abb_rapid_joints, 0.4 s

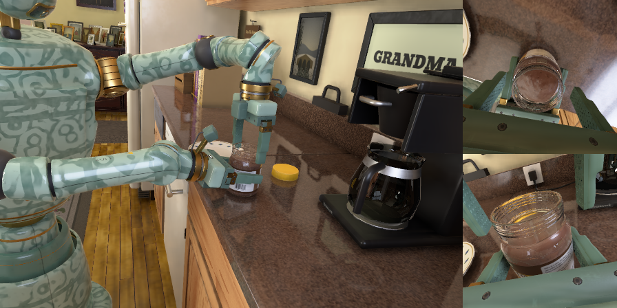R joints 79 -16 -71 55 -121 19 -11, 607 323 49, 38 90 -20, 92 -39 -1, 77. L joints 130 40 -111 76 146 -112 137, 607 315 105, 1 0 -100, 93 -37 1, 95. Torso joints 224. Camera 980 -222 344, -57 73 -36, 76 64 10
T_ROB_R: MoveAbsJ [79.4,-15.6,-71.2,55.0,-121.2,19.2,-11.4], vmax, fine, tool0;
T_ROB_R: g_MoveTo 76.8;
T_ROB_L: MoveAbsJ [130.5,40.5,-111.4,75.7,145.5,-111.8,136.7], vmax, fine, tool0;
T_ROB_L: g_MoveTo 94.9;
Set_torso [224.2];

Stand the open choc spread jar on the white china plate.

T_ROB_R: MoveAbsJ [79.5,-15.7,-71.2,54.7,-120.7,19.3,-11.7], vmax, fine, tool0;
T_ROB_R: g_MoveTo 66.7;
T_ROB_L: MoveAbsJ [130.2,40.8,-111.4,76.1,145.2,-111.5,136.6], vmax, fine, tool0;
T_ROB_L: g_MoveTo 54.9;
